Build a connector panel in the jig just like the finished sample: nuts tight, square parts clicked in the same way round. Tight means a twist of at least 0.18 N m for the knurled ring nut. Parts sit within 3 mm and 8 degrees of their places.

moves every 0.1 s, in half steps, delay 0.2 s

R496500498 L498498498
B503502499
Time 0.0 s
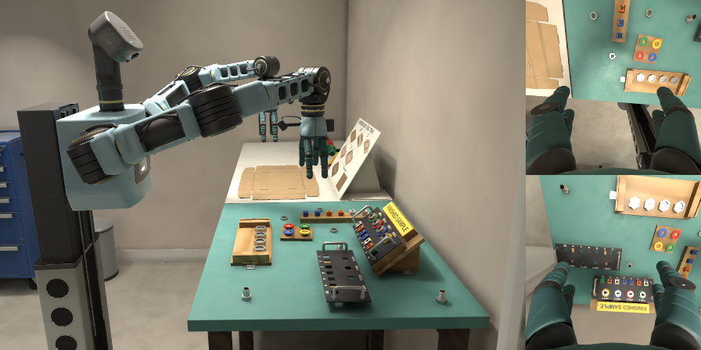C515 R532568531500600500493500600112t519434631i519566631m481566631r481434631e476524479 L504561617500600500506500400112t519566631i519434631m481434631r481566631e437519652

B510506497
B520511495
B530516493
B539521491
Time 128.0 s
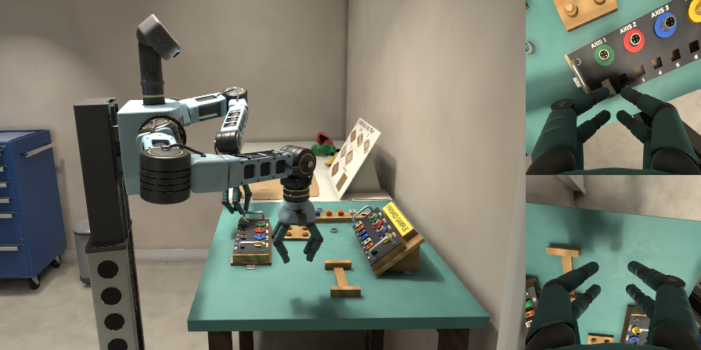C515 R519609490500600500400500491038t518473631i519527631m481526631r481474631e456548447 L478616590511599496463500407016t519518630i519486629m481487629r481514629e474538665

hold
hold
hold
hold
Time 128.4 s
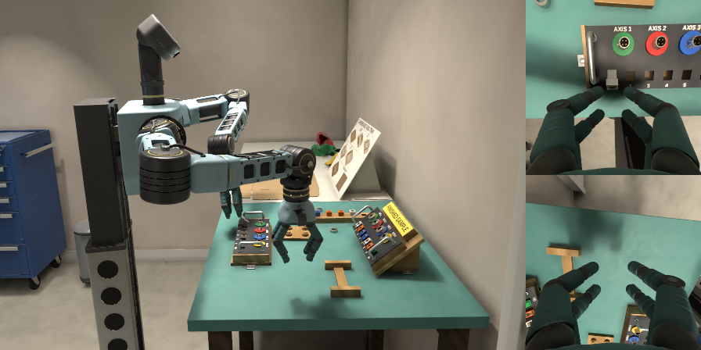C515 R519609490500600500400500491038t518473631i519527631m481526631r481474631e456548447 L475618590514599499497500400026t519521631i519479631m481479631r481520631e476540663

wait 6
L498504502500500494500
L498510502500500490500
L496520502501500486500
L496528502501500482500
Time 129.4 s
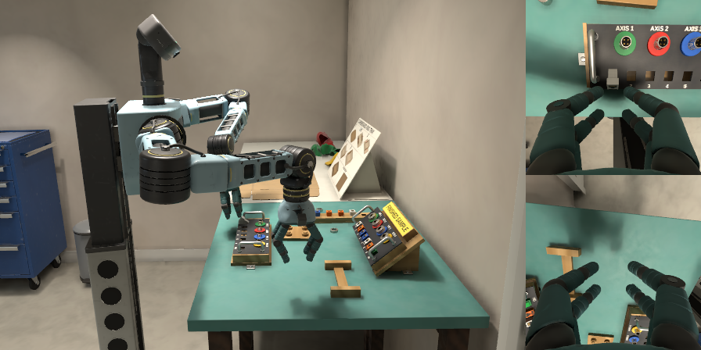C515 R519609490500600500400500491038t518473631i519527631m481526631r481474631e456548447 L475619590514599500499500400026t519521631i519479631m481479631r481521631e476540663

L498530502499500484500
L498528502
L498520502
L500514500500500496500
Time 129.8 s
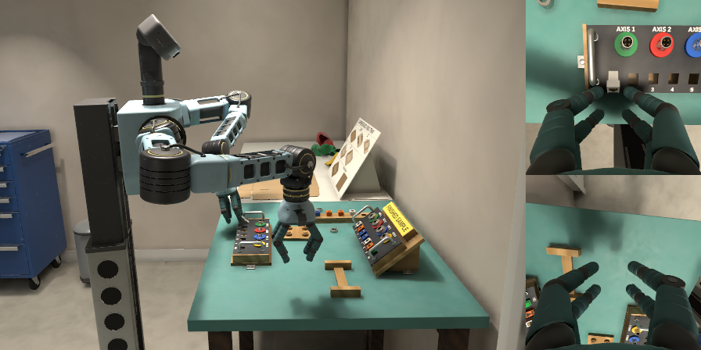C515 R519609490500600500400500491038t518473631i519527631m481526631r481474631e456548447 L475622590523597500498500400026t519521631i519479631m481479631r481521631e477542660

hold
Lt500495500i500504500m500504500r500496500
L496500502500500500500
Li500504500r500495500
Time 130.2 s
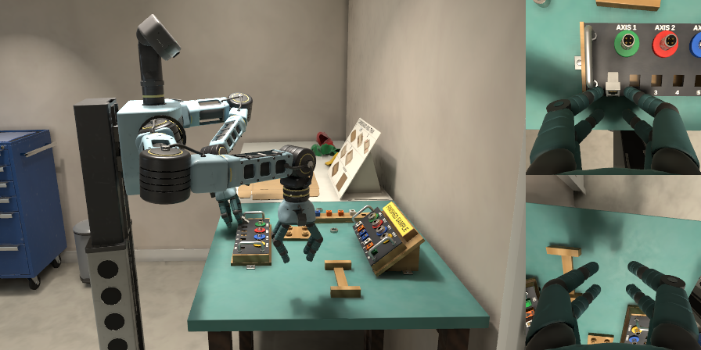C515 R519609490500600500400500491038t518473631i519527631m481526631r481474631e456548447 L475625590525597500499500400026t519521631i519479631m481479631r481521631e478543659

Lt500496500i500504500m500504500r500496500
L498500502t500499500i500502500m500502500r500498500
Lt500493498i500510497m500510497r500490497
Lt500488495i500518492m500517493r500483492
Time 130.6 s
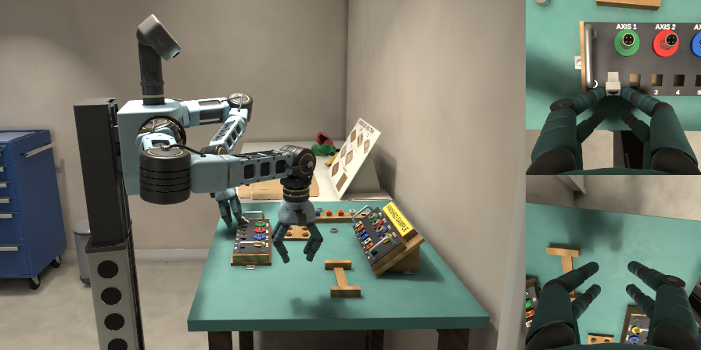C515 R519609490500600500400500491038t518473631i519527631m481526631r481474631e456548447 L475625590525597500499500400017t519516631i519483631m481483631r481516631e478543659

Lt500487494i500521490m500519491r500481491
Lt500487495i500520491m500513494r500488494
L498494502t500489496i500517493m500507497r500493497
L498488500t500490497i500516494m500506498r500494498
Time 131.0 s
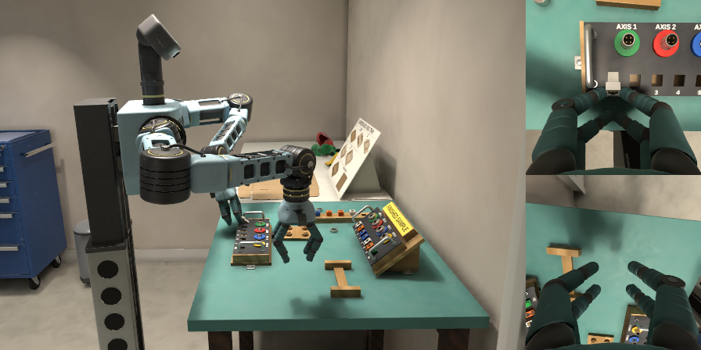C515 R519609490500600500400500491038t518473631i519527631m481526631r481474631e456548447 L475625590525597500499500400012t519514630i519485630m481494627r481505627e478543659

L498476496500500506500i500515494m500505498
L501468488501500516500t500491497m500505498r500495498
L505462472501500530500t500492497i500513495m500503499r500497499
L510462454500500546500t500494498i500511497m500501500r500499500
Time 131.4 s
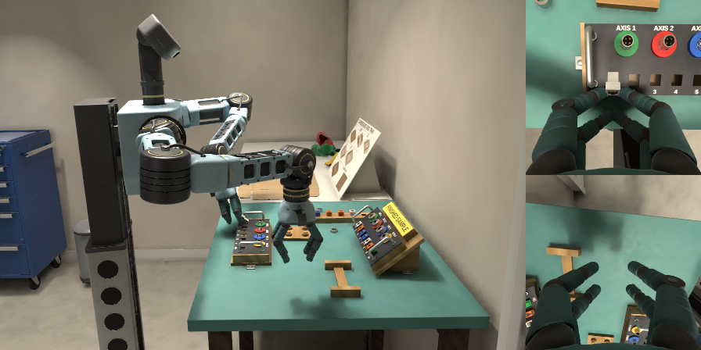C515 R519609490500600500400500491038t518473631i519527631m481526631r481474631e456548447 L475624590524597500498500400013t519514631i519485631m481493628r481506628e478543660

L513468436500500558500t500495498i500509497m500499500r500501500
L515474423499498568500t500496499i500508498r500502501
L516482415499498572500t500497499i500507498m500498501r500502501
L516486413499500574500m500498501r500502501
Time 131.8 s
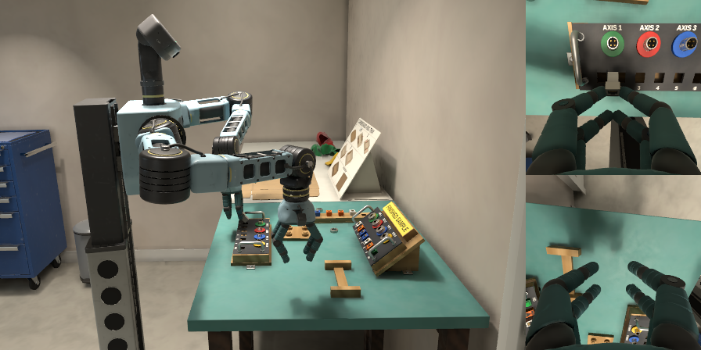C515 R519609490500600500400500491038t518473631i519527631m481526631r481474631e456548447 L476618584503600501499501400013t519514631i519484631m481492628r481506628e479542657

L516488413499500572500i500506498r500502501
L516490415499500570500t500497499m500498501
L513494428497498560500r500502500
L510500444498498546500i500505498r500502500
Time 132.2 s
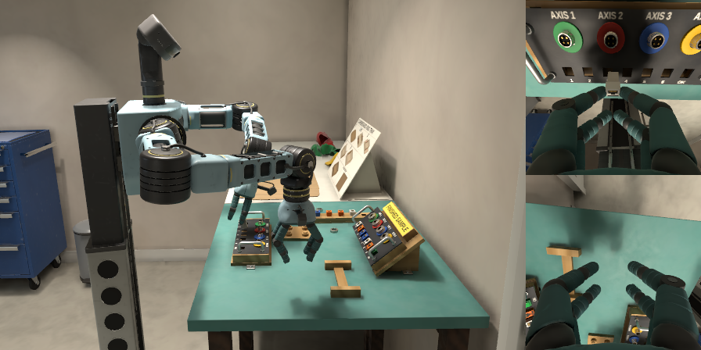C515 R519609490500600500400500491038t518473631i519527631m481526631r481474631e456548447 L479616570462593502498501400014t519514631i519484631m481491629r481508629e483550643

L505506466499498528500m500499500
L501510484i500506498r500499500
L498510496500500504500t500496498i500508497m500501499
L498508500t500495498i500509497m500502499r500497499
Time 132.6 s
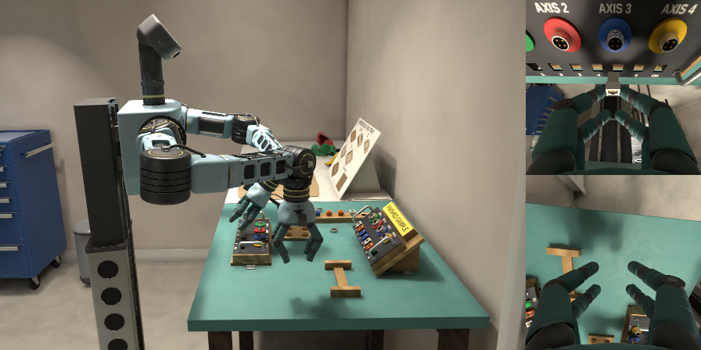C515 R519609490500600500400500491038t518473631i519527631m481526631r481474631e456548447 L480615560437577501499500400014t519515631i519484631m481489630r481510629e484558628

Lm500503499
Lt500494498i500511496m500504498r500496498
Lt500493498i500512496m500504499
Lm500503499r500497499
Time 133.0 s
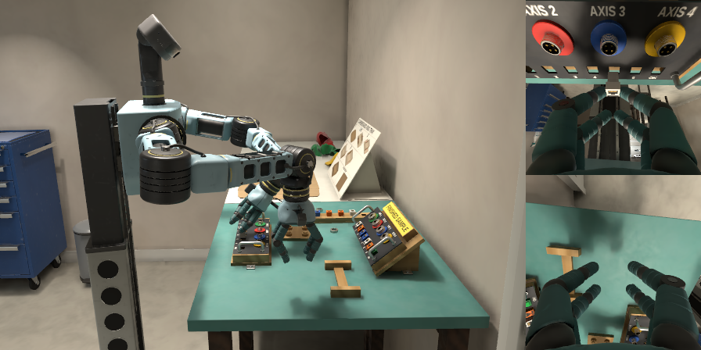C515 R519609490500600500400500491038t518473631i519527631m481526631r481474631e456548447 L480616559435576501499500400014t519514631i519484631m481491629r481508629e484559626

Li500511496
hold
Lt500495498i500508497m500499500r500501500
Lt500496499m500498501
Li500507498r500502501
